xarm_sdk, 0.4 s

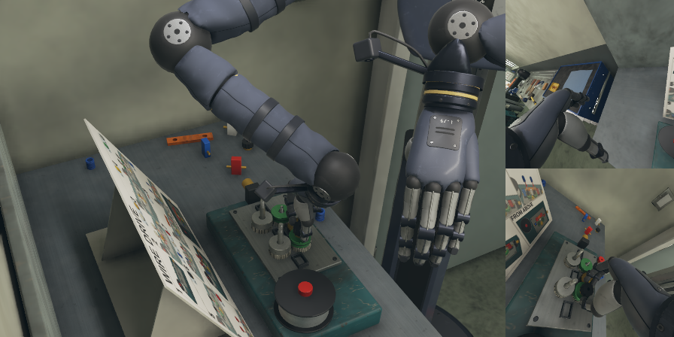R 282 -246 977, 0 1 -100, -89 -45 -1, 28, tips 14 25 124, 24 68 125, 6 69 125, -10 41 57, -22 42 52. L 504 -77 1238, 0 0 -100, -100 0 0, 96, tips 15 12 123, 21 -106 124, 4 -106 125, -13 -107 122, -28 -104 102. Camera 1074 -125 1739, -76 -20 -62, -26 97 0
right.set_servo_cartesian([281.8, -245.7, 977.2, -179.6, 0.5, -63.2])
right.set_gripper_position(249)
right.move_thumb(14.3, 25.1, 124.4)
right.move_index(24.4, 67.6, 125.0)
right.move_middle(6.2, 68.9, 125.0)
right.move_ring(-9.8, 41.4, 57.2)
right.move_little(-22.3, 41.5, 51.7)
left.set_servo_cartesian([503.9, -77.1, 1238.1, 180.0, 0.0, -90.0])
left.set_gripper_position(850)
left.move_thumb(15.0, 12.0, 123.1)
left.move_index(21.1, -105.6, 124.2)
left.move_middle(4.0, -106.2, 125.3)
left.move_ring(-12.6, -106.9, 121.5)
left.move_little(-28.2, -104.4, 102.2)

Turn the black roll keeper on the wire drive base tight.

right.set_servo_cartesian([280.6, -246.3, 977.9, -179.8, -0.1, -11.6])
right.set_gripper_position(180)
right.move_thumb(15.3, 29.9, 124.4)
right.move_index(24.2, 65.0, 125.0)
right.move_middle(6.3, 65.2, 125.1)
right.move_ring(-9.8, 40.4, 65.7)
right.move_little(-21.1, 39.0, 59.3)
left.set_servo_cartesian([502.8, -77.8, 1238.7, 180.0, 0.0, -90.0])
